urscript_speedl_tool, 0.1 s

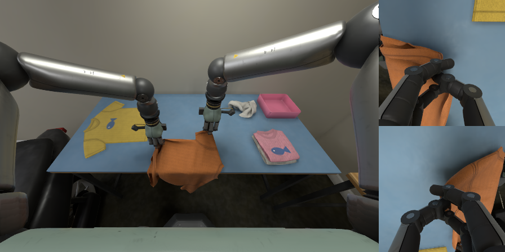R 98 485 403, -1 100 -4, -1 -4 -100, 0, tips 0 5 139, 23 -8 140, 0 17 150, -23 -9 140. L -156 539 360, 0 100 -3, 0 3 100, 0, tips 0 -6 140, 23 9 140, 0 -17 150, -23 8 141. Base. Head 0 49. Camera 602, 0 75 66, 100 0 0

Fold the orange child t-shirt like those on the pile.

speedl(in_tool([0.001, -0.103, 0.019, 0.14, 0.00, 0.00]), a=5) # right
rq_move(255) # right
set_thumb([0.000, 0.000, 0.000]) # right
set_index([0.000, 0.000, 0.000]) # right
set_middle([0.000, 0.000, 0.000]) # right
set_ring([0.000, 0.000, 0.000]) # right
speedl(in_tool([0.001, 0.080, 0.007, -0.09, -0.01, 0.00]), a=5) # left
rq_move(255) # left
set_thumb([0.000, 0.000, 0.000]) # left
set_index([0.000, 0.000, 0.000]) # left
set_middle([0.000, 0.000, 0.000]) # left
set_ring([0.000, 0.000, 0.000]) # left
set_base([0.000, 0.000, 0.00])
set_head([0.00, 0.00])
